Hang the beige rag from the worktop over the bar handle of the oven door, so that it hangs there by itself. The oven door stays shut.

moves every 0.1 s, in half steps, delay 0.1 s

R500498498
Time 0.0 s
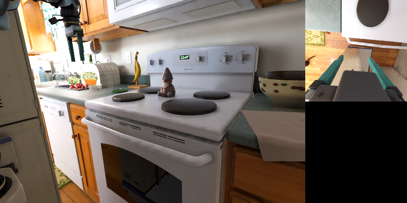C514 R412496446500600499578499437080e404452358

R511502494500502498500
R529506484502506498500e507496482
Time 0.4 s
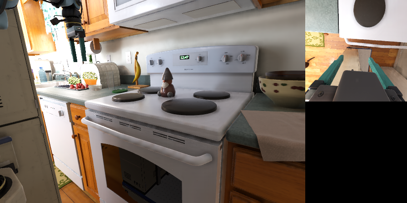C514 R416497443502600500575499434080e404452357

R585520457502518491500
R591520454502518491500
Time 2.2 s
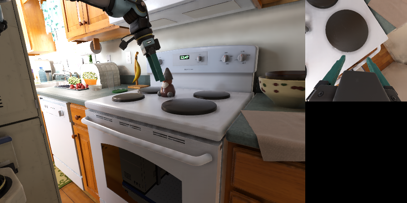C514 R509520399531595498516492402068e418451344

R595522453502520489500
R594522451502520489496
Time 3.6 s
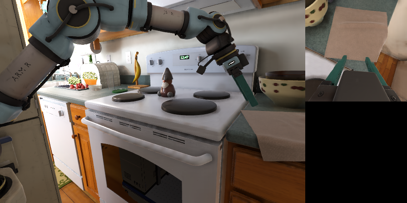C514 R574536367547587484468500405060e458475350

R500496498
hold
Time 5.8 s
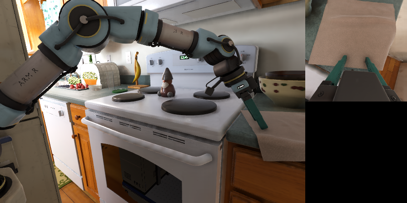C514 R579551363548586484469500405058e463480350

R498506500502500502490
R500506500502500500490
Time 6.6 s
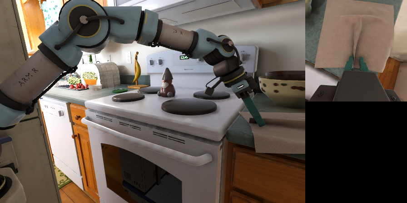C514 R579551363548586484469500405019e463480350

R498506500500500502494
hold
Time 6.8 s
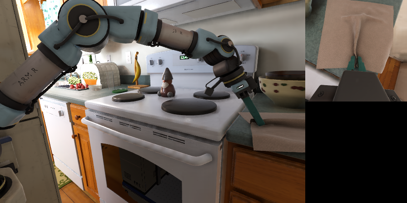C514 R579551363548586484469500405009e463480350

hold
hold
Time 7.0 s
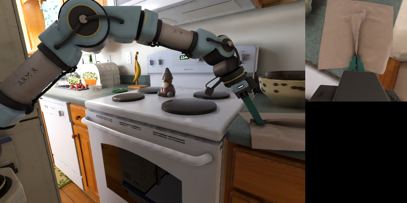C514 R579551363548586484469500405003e463480350

hold
hold
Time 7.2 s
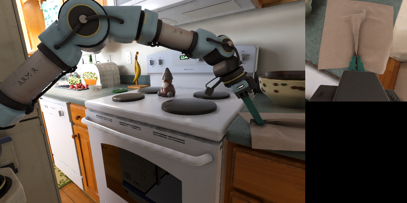C514 R579551363548586484469500405003e463480350

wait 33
R498504500
R496490499500498502500
R494470499500496502500
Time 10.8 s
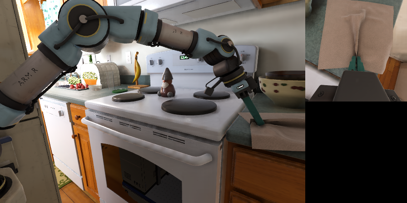C514 R579551363548586484469500405003e463480350

R491442498500494500500e486480480
R485426499500492500500e481476477
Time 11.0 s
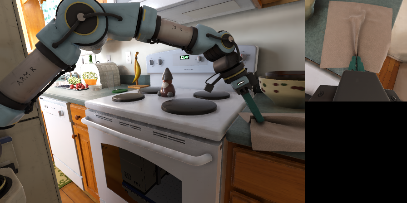C514 R578547363548587485471500404003e462479349

R485420497500490500500
R487426498500490500500
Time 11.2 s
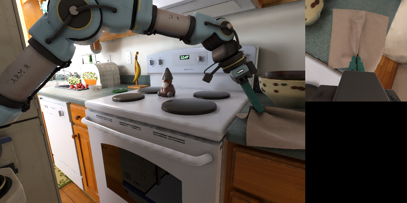C514 R577539363548586487474500403003e460476347

R489442498500494500500
R491460498500496500500
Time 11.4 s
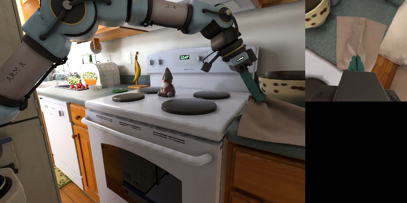C514 R576531362549586489477500403003e458474345

R496480499
hold
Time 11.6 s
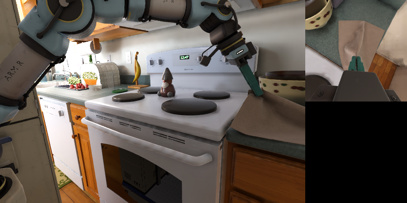C514 R575528362549586489479500402003e457473344

hold
hold
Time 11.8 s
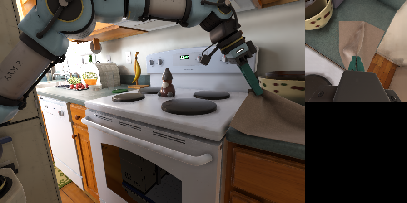C514 R575528362549587489479500402003e457473344

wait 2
R494478499500498500500
R487454496500494500500
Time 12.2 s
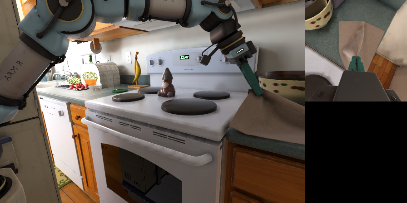C514 R575528362549587489479500402003e457473344

R470432494500488502500
R454422493501482504500
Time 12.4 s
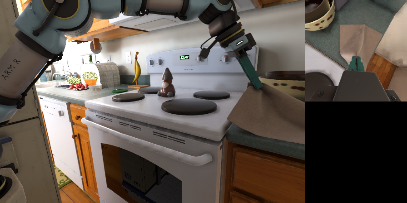C514 R573522362549587491482500402003e456471344

R439414490499478506500
R430418487500476508500
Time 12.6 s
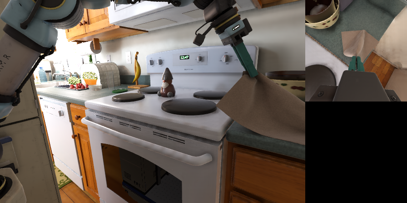C514 R568512361548587494489500401003e452467341

R424424486500474508500
R418426486500474510500
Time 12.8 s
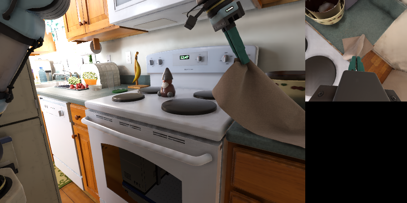C514 R560504359546589499499499400003e446463338

R412432487498474511500
R409438492498472513500
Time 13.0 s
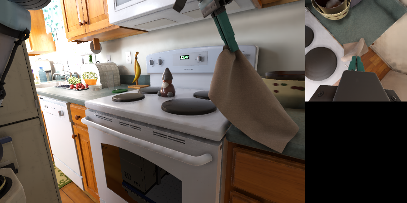C514 R550496358542590503509499400003e440459334

R404450499496470513500
R395464506495468515500
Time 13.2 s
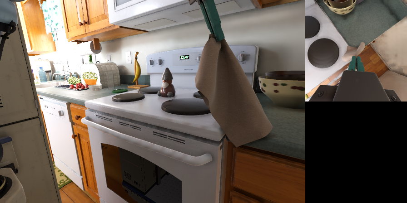C514 R540489357538592506520499402003e433455332

R391482515495468515500
R393498525493466516500
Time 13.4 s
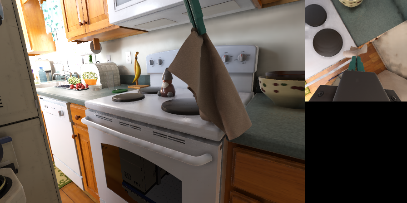C514 R529486358532594509532498405003e426452331

R394512531491468518500
R397524535491470518500
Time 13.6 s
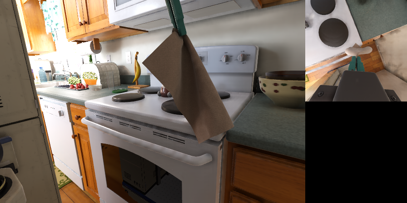C514 R517487361526596510544497410003e418450330

R397530537491470516500
R400532538491472516500
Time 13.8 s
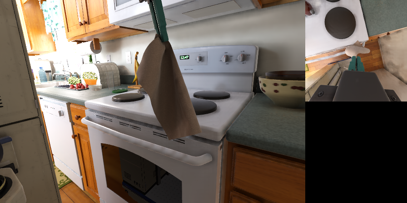C514 R505490364519598509554497416003e412448330

R405532547491472516500
R418532557491472516500
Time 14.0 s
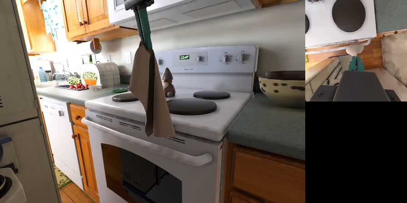C514 R495494369512599507562498422003e406447330

R441530571491476514500
R469524582494480511500
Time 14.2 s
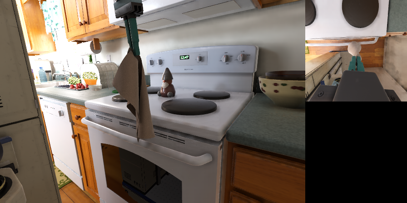C514 R486497375506600504570498429003e403447331

R499518586496486509500
R521514584497492505500
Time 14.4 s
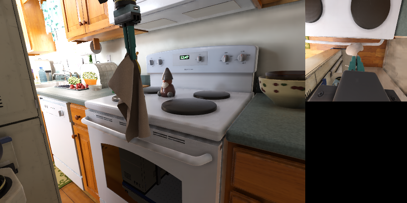C514 R484500385502600502575500434003e406447333

R530510582498494502500
R533506575498496502500
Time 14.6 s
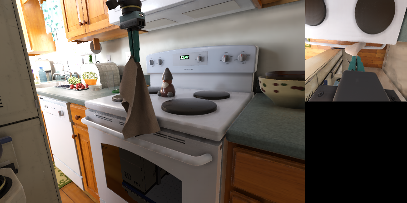C514 R487501394501600501577500436003e414449337

R526506558
R518504541
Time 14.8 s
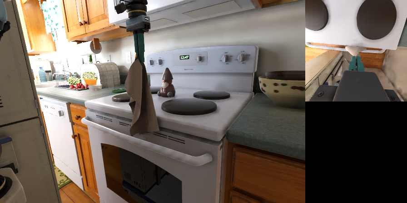C514 R490502402500600500578500437003e422452341

R510500520
hold
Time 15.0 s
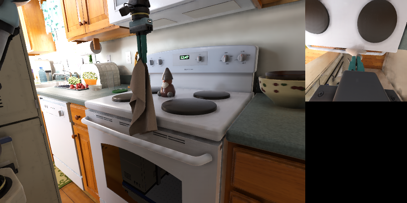C514 R492502406500600500578500437003e427454345

hold
hold
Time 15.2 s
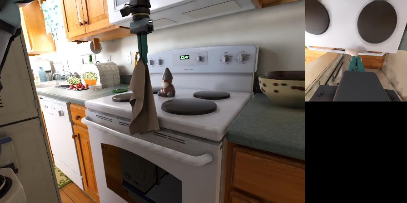C514 R492502406500600500578500437003e427455345

hold
hold
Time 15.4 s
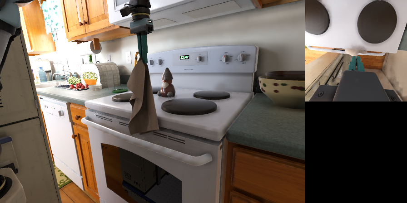C514 R492502406500600500578500437003e427455345

R500498498500498500500
hold
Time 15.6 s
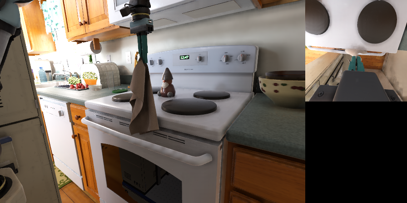C514 R492502406500600500578500437003e427455345

R500498498
hold
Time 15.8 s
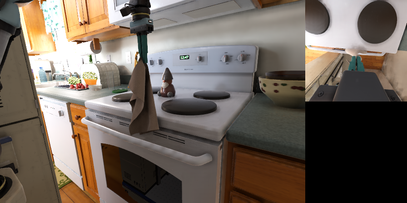C514 R492502406500600500578500438003e427455345

hold
hold
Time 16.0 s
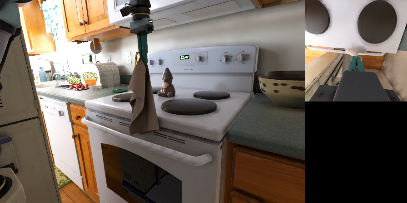C514 R492502406500600500578500438003e427455345

hold
hold
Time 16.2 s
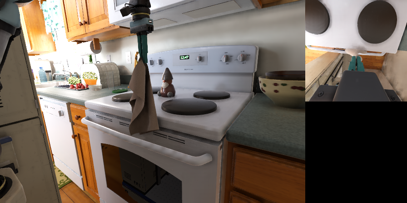C514 R492502406500600500578500438003e427455345

hold
hold
hold
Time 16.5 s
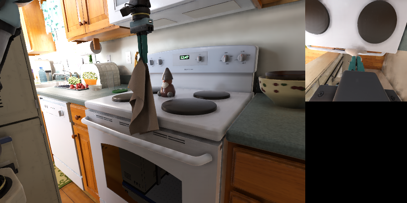C514 R492502406500600500578500438003e427455345

hold
hold
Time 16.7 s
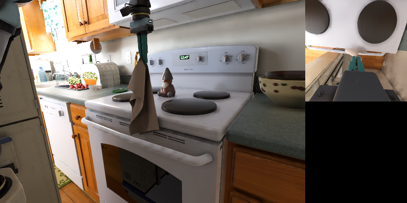C514 R492502406500600500578500438003e427455345

hold
hold
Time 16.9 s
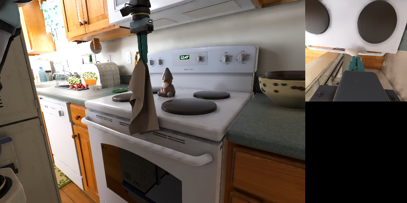C514 R492502406500600500578500438003e427455345

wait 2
R499518496
R497542495500502500500
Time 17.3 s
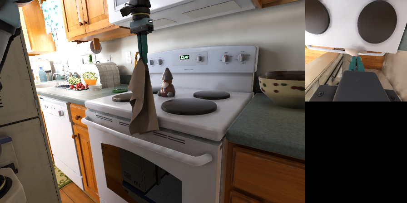C514 R492502406500600500578500438003e427455345

R493562493
R490574492
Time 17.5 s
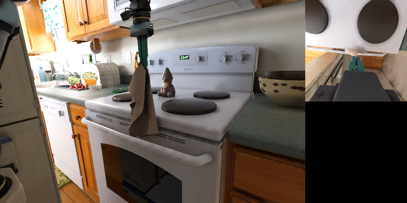C514 R492507406500600500578500437003e426454344

R487580486
R484580481
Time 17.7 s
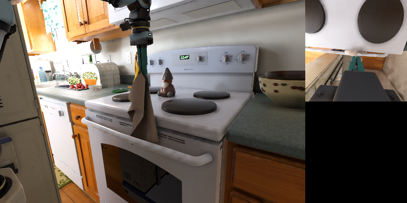C514 R491515405500600500578500437003e425453343

R477576474
R471572467500502500500
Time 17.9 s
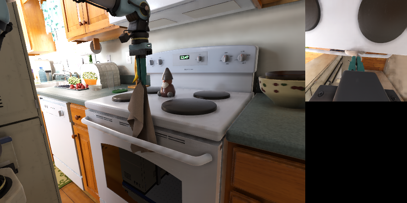C514 R489525403500600500578500437003e423452342

R466564460
R460560455
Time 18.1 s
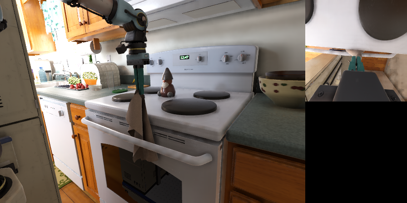C514 R486533399500600500577500437003e420451340

R457550447
R454544442
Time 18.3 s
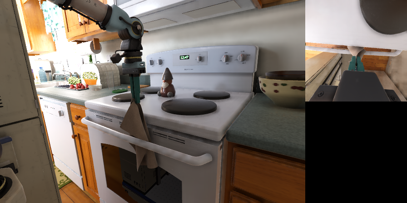C514 R482540394500600500577500436003e416450338

R450536441
R449534439
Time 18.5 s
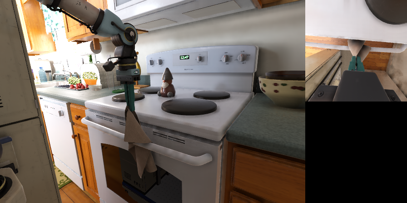C514 R477545388500600500577500437003e411448335

R452540442
R455550446
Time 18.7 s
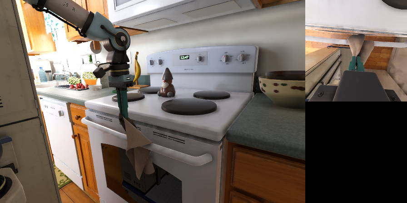C514 R471549381500600500577500437003e405447333

R466562460
R478572474
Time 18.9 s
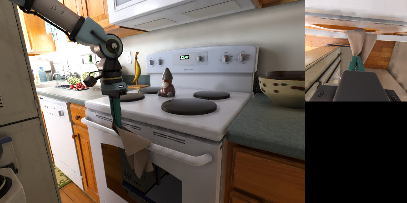C514 R466554375500600500577500437003e400447332

R489580488
R498582498
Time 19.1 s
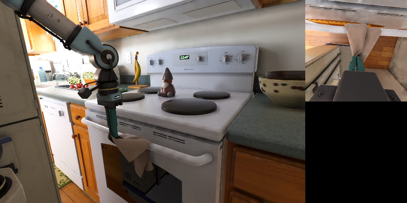C514 R464562372500600500577500437003e402447332

R505578507
R510572510
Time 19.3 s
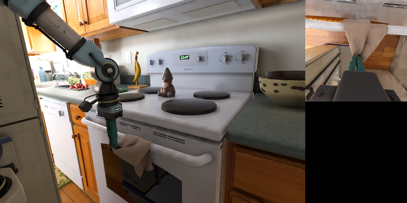C514 R463572372500600500577500437003e408448334

R513568514
R514562518e571524519
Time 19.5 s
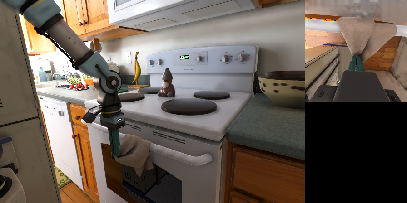C514 R465580373499600500577500437003e416450336

R513550516
R511536512
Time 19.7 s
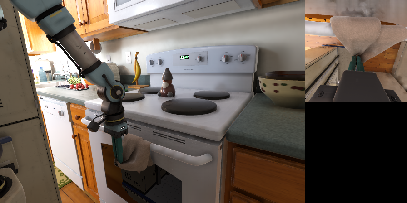C514 R466587375499600500577500437003e424452339

R505518507
hold
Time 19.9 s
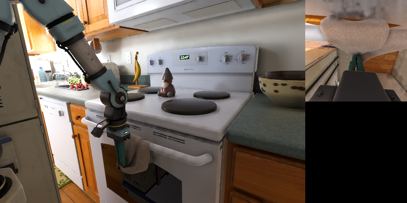C514 R467592376500600500577500437003e429454340

hold
hold
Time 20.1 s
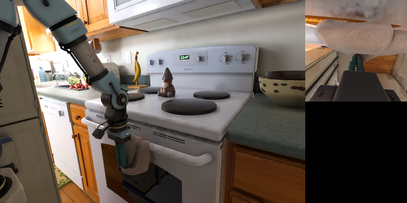C514 R467592377500600500577500437003e430455341

hold
hold
